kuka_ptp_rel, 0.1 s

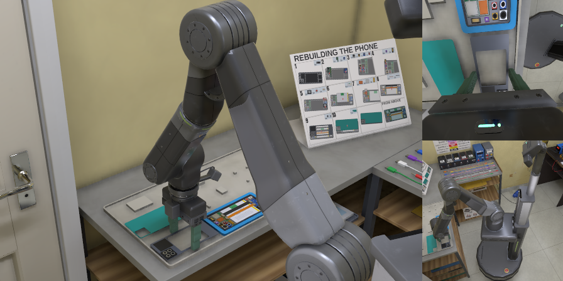R joints -29 45 102 0 33 -83, 464 147 23, 0 0 -100, -93 -38 0, 71. Torso joints 503. Base. Camera -556 429 866, 83 -28 -48, -32 -95 1

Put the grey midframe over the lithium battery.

PTP_REL {A1 -0.07, A2 -0.30, A3 -0.02, A4 0.00, A5 0.32, A6 0.07}
GRIP(68.7)
